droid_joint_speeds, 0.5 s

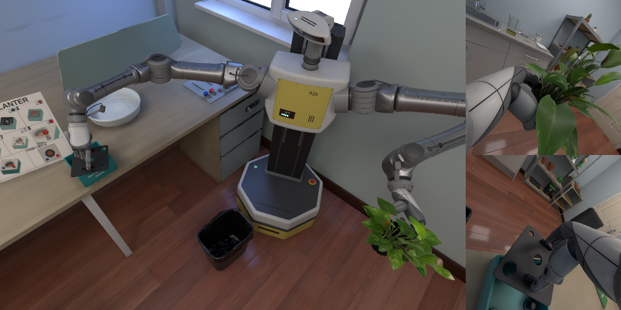R joints 44 91 -39 61 118 -65 -62, 590 -746 880, 12 -17 -98, 81 59 0, 64, tips 10 -5 134, 17 103 136, 7 48 68, -11 47 60. L joints 100 94 -98 133 -152 61 -10, 619 334 982, 78 -45 -43, -50 -87 0, 71, tips 12 -9 134, 25 -99 137, 7 -92 135, -11 -47 60. Torso joints 555. Base. Camera 1057 11 1681, -63 -21 -75, -32 95 1

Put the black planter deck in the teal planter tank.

[-0.12, 0.13, -0.09, 0.24, -0.14, 0.36, 0.54, 0.53, 0.000, 0.000, 0.000, 0.000, 0.000, 0.000, 0.000, 0.000, 0.000, 0.000, 0.000, 0.000, 0.00, 0.00, 0.00, 0.00, 0.00, 0.00, 0.00, 0.46, -0.002, -0.001, 0.000, 0.000, 0.000, 0.000, 0.000, 0.000, 0.000, 0.000, 0.000, 0.000, 0.000, 0.000, 0.000, 0.000]
